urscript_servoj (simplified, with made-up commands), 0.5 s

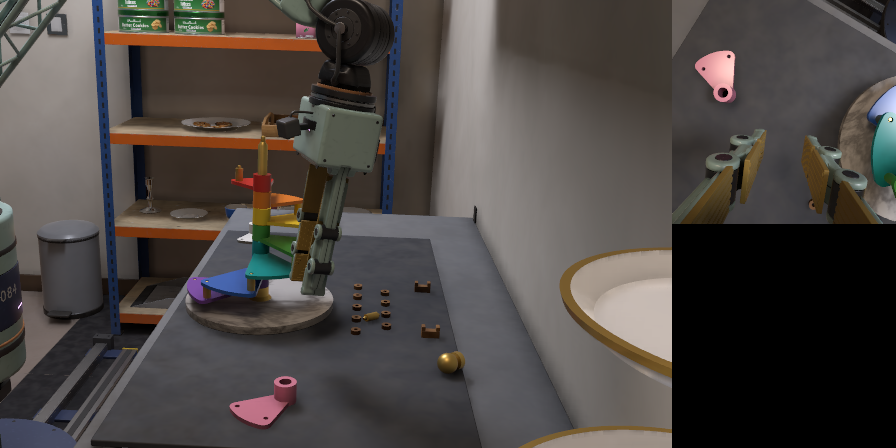R joints 26 44 79 -7 64 -44, 786 -410 929, -16 -5 -99, -37 93 2, 44. Torso joints 19. Base. Camera 853 -1413 1293, -3 96 -28, 100 4 3
servoj([0.4528, 0.7675, 1.3852, -0.1260, 1.1160, -0.7722])
rq_move(191)
set_torso([0.019])
set_base([0.000, 0.000, 0.0000])

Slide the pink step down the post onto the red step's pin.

servoj([0.6013, 0.8052, 1.4068, -0.0221, 0.9378, -1.0450])
rq_move(185)
